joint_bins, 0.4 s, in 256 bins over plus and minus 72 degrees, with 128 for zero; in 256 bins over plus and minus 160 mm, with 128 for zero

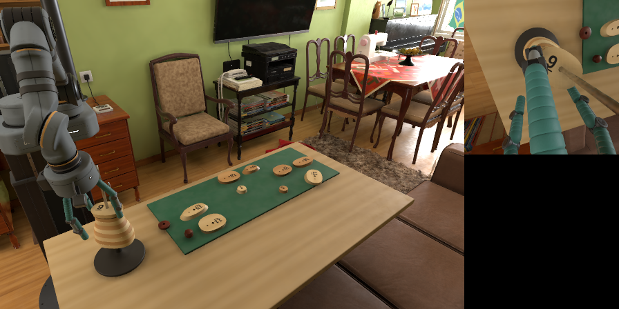R joints -40 51 39 104 -4 53 110, 512 70 986, -12 16 -98, -57 80 20, 95. Torso joints 866. Base. Camera 1218 0 1526, -71 51 -49, 59 81 -1

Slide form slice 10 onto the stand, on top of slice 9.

124 133 130 125 127 129 127 221 128 128 128 128
